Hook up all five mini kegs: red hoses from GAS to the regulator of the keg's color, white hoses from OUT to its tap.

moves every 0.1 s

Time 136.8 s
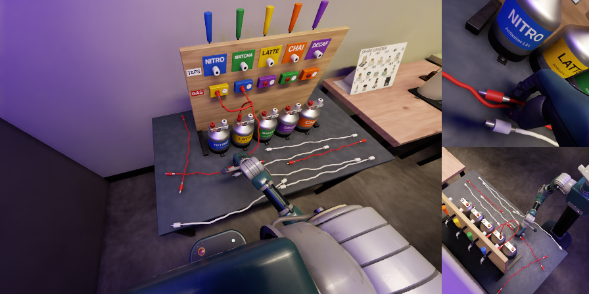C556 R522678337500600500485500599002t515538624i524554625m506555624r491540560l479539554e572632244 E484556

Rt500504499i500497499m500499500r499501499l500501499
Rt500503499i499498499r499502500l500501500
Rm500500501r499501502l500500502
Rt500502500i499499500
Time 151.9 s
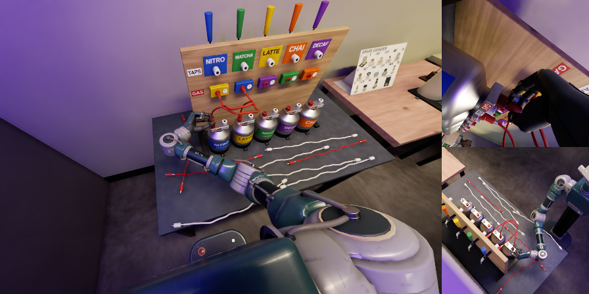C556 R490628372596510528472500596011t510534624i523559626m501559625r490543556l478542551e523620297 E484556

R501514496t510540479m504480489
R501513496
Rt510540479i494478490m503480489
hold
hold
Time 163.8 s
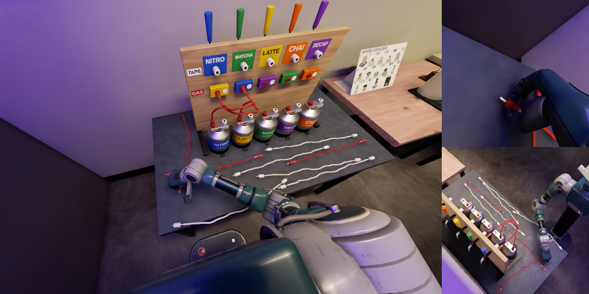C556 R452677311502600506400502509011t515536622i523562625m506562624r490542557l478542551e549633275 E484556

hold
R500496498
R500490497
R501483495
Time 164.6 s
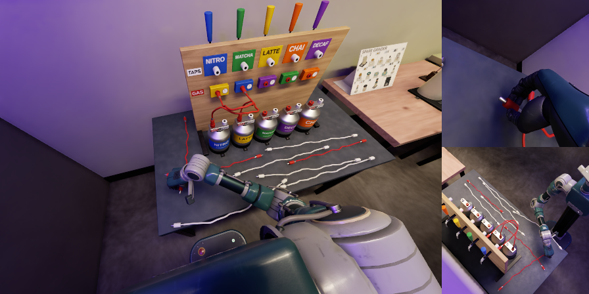C556 R457664306502600507400502502011t515536623i523562625m506562624r490542556l478542551e553632276 E484556

R529479493500487500500
R539484497500483500500
R547488499500480500500e544479510
R552493502500479500500e546476507
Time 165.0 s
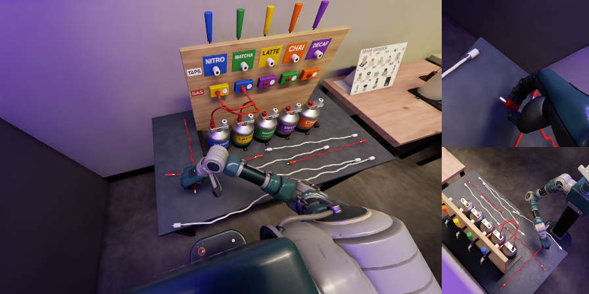C556 R475657305500600508403502475011t515536623i523562625m506562624r490542556l478542551e569625281 E484556

R553497504500478499500e544473506
R553501506500477499500e540472505
R553503508500478500500
R553506509499478500500
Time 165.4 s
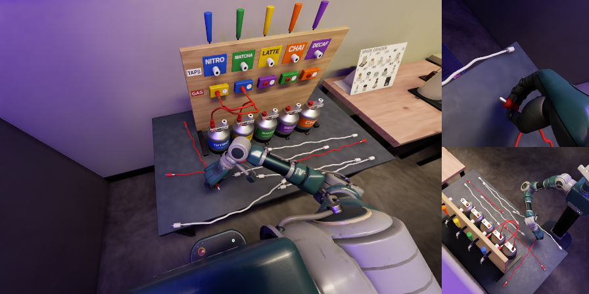C556 R498658308498600508417502445011t515536623i523562625m506562624r490542556l478542551e587613282 E484556

R552507510500478499500
R551510511500478499500
R549512511500479499500
R545515509500481500500
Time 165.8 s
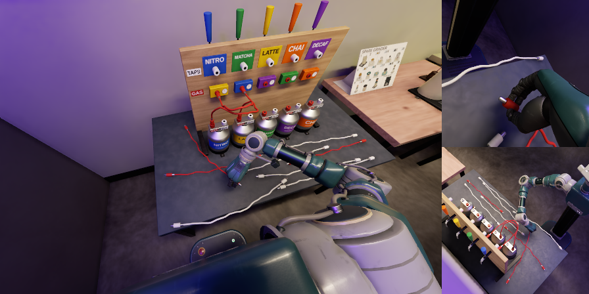C556 R518662312496600506436502423011t515536623i523562625m506562624r490542556l478542551e596604283 E484556

R540517506500484500500
R533520502500489499500
R526521500501494499500
R518521497501497499500
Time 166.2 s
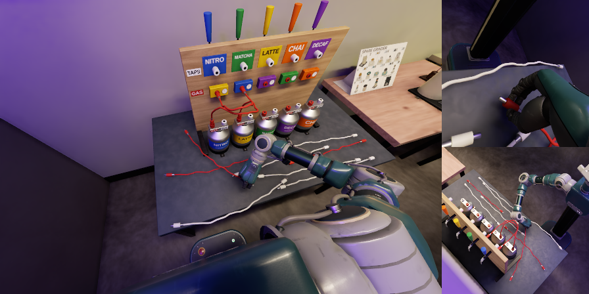C556 R534671314495600505450502413011t515536623i523562625m506562624r490542556l478542551e600600281 E484556

R512519497
R506515497
R502510498500500500500
R500505499
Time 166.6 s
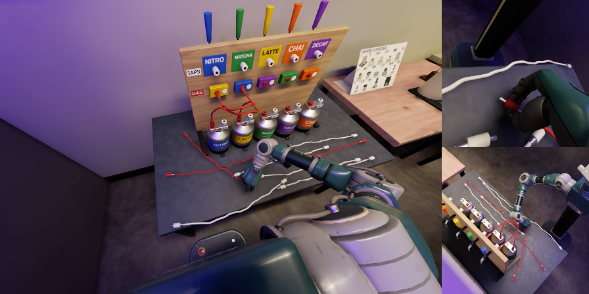C556 R537677313495600505451502413011t515536623i523562625m506562624r490542556l478542551e600601279 E484556

hold
hold
Rt502518493i499491497m499491496
Rt500501500i500499500m500499500
Rt500499500i500501500m500501500
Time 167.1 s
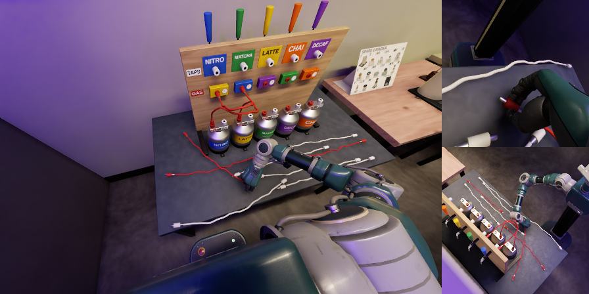C556 R537677313495600506451502413012t515535623i523563625m506562624r490542556l478542551e600602280 E484556

Rt500499500i500502500m500502500
Rt500499500i500502500m500502500
Rt500498500i500503500m500502500
R499500499t500488500i500509500m500509500r500499504l501498502
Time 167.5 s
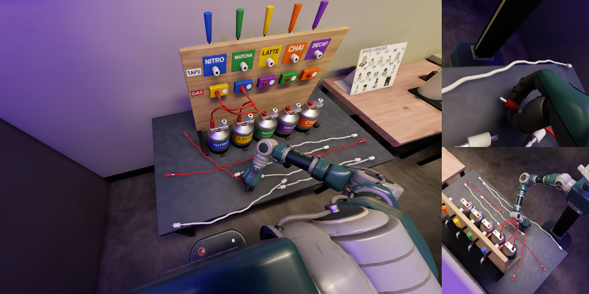C556 R537677313495600506451502413017t515533623i523566625m506565625r490542556l478542551e600602279 E484556

Rt500483501i500513500m500513500l501498503
Rt500486501i500514500m500510500r500497504l501498506
Ri501511501m500505501r500499505
Ri501508500l500499503
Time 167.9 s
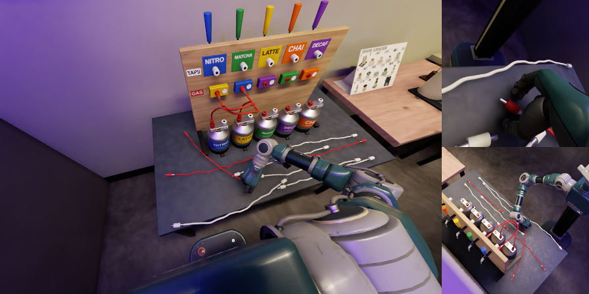C556 R537677313495600505451502413046t515517624i523579625m506577625r490539562l479539556e600602279 E484556

Rr500501503l500500502
Rr500500502l500500502
Ri500501500r500500502
Ri500499501
hold
Ri500498501
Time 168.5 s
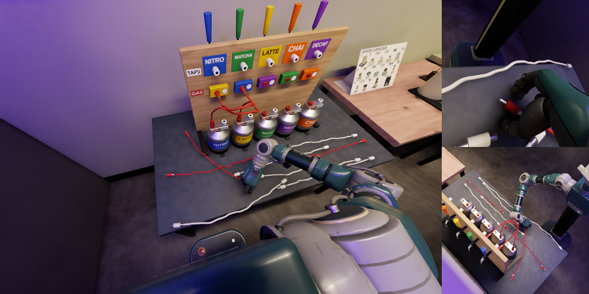C556 R536677313495600505451502413048t515516624i524583626m506577626r490540566l479539559e600602280 E484556

Ri500498500
Ri500497500
hold
Ri500496500
R500496499
R500487499
R499483499501501498500
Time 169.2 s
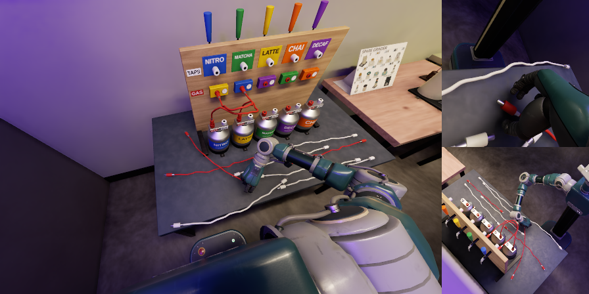C556 R537674313495600506451503413046t515516624i524578626m506577626r490540566l479539559e600600279 E484556

R498486499501504496500i500498500
R498491499502508493500i500499500
R498495499503512489500
R497498499504515485500
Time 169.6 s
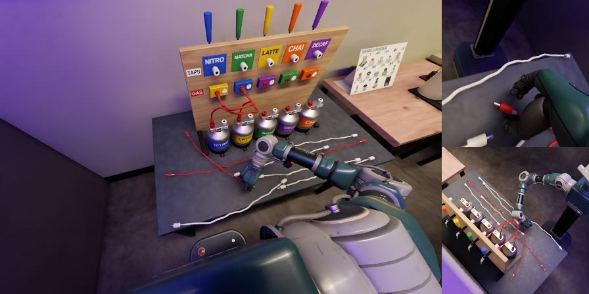C556 R536670313510599509440513421046t515516624i524577626m506577626r490540566l479539559e602599280 E484556

R496498499504519483500
R496498499505522482500
R496499499505524482500
R496499499505524484500
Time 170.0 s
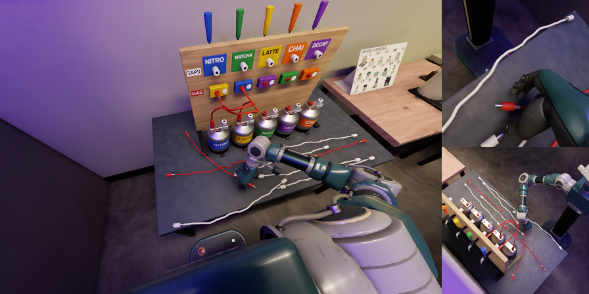C556 R536670313539592507424536446046t515516624i524577626m506577626r490540566l479539559e599601281 E484556

R497498500506525485500
R497499500506526486500
R497499499506526488500
R497499499507527489500
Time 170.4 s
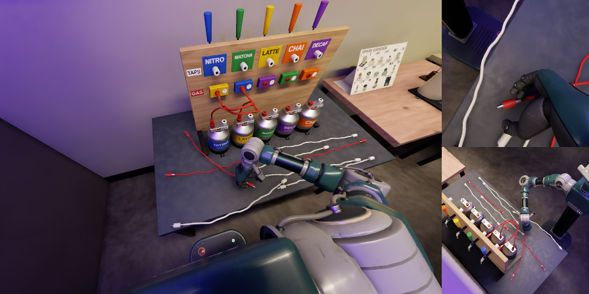C556 R536669313557582496419555481046t515516624i524577626m506577626r490540566l479539559e596604282 E484556

R498499500507527490500
R499498501508527492500
R499498501509528493500
R499498500509528494500
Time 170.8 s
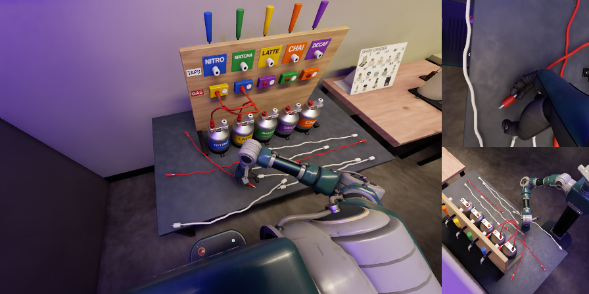C556 R536668314561576480427565522046t515516624i524577626m506577626r490540566l479539559e594607280 E484556

R499498500510527496500
R500497500511527497500
R500498499511528497500
R500498500512527499500
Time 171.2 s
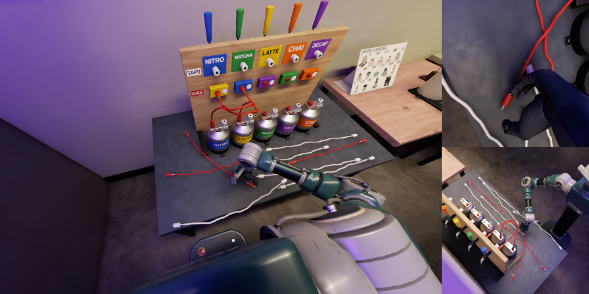C556 R536668313554578468447561559046t515516624i524577626m506577626r490540566l479539559e594610276 E484556

R500498500512527500500e501507484
R501498499513527500500
R501500498514526500500
R500500499514525501500
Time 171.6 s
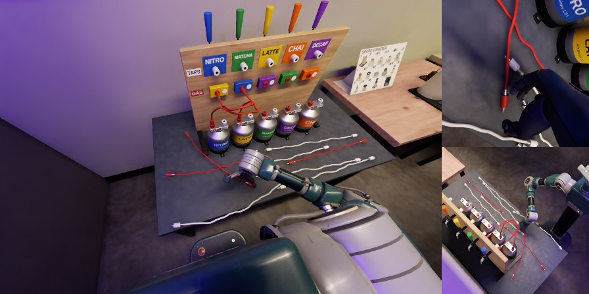C556 R536668313540585466476546586046t515516624i524577626m506577626r490540566l479539559e595613269 E484556

R500500499514525502500
R501500498515525502500
R501500497516525502500
R501501498516525502500
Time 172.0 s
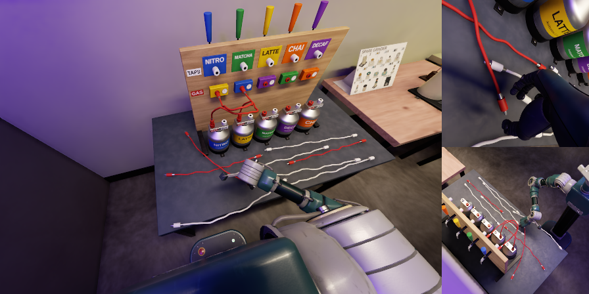C556 R536668314525593474511524597046t515516624i524577626m506577626r490540566l479539559e593617261 E484556

R500501498517524503500
R500501497516523503500
R500501497515521503500e492509482
R500501498513518502500
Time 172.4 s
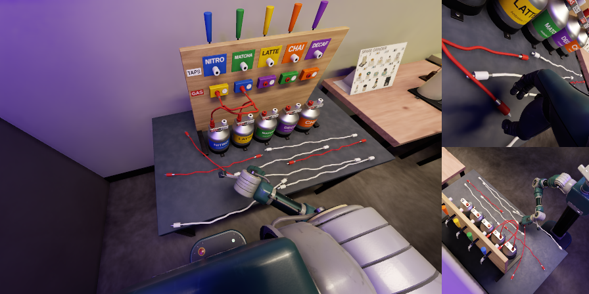C556 R536669314514599491542503591046t515516624i524577626m506577626r490540566l479539559e589621252 E484556

R500502498510513501500
R499502499506508501500
R499501499
R500500499501501500500
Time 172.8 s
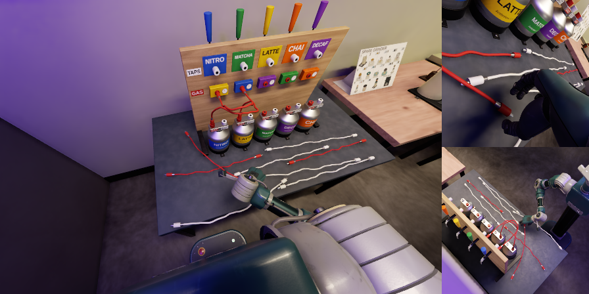C556 R536669314512599497551496586046t515516624i524577626m506577626r490540566l479539559e587623248 E484556

hold
hold
R499508502t500505501i500493500m500494500
R500517503t500511501i500488500m500488500
